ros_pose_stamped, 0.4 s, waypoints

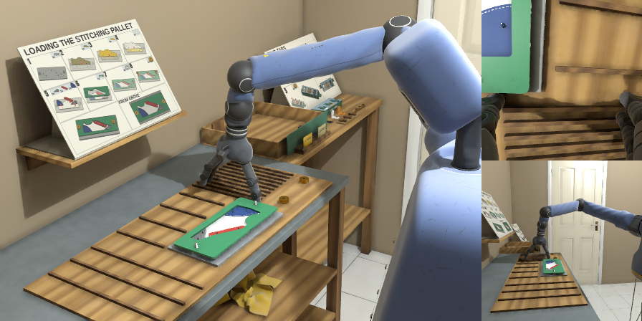R 795 -434 43, 15 0 -99, 99 0 15, 152, tips 0 -92 177, 15 91 178, -15 91 178. Base. Camera -132 906 826, 51 -77 -39, -84 -54 -3
pose: {position: {x: 0.7952, y: -0.4339, z: 0.0426}, orientation: {x: 0.706, y: 0.704, z: 0.054, w: 0.054}}
gripper: {position: 0.1523}
thumb: {thumb_x: 0.0000, thumb_y: -0.0919, thumb_z: 0.1766}
index: {index_x: 0.0152, index_y: 0.0907, index_z: 0.1779}
middle: {middle_x: -0.0152, middle_y: 0.0911, middle_z: 0.1783}
base: {forward: 0.0000, left: 0.0000, turn_left: 0.000}

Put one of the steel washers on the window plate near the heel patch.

pose: {position: {x: 0.7786, y: -0.4470, z: 0.0417}, orientation: {x: 0.707, y: 0.703, z: 0.053, w: 0.051}}
thumb: {thumb_x: 0.0000, thumb_y: -0.0926, thumb_z: 0.1770}
index: {index_x: 0.0152, index_y: 0.0910, index_z: 0.1784}
middle: {middle_x: -0.0152, middle_y: 0.0910, middle_z: 0.1784}
base: {forward: 0.0000, left: 0.0002, turn_left: 0.000}
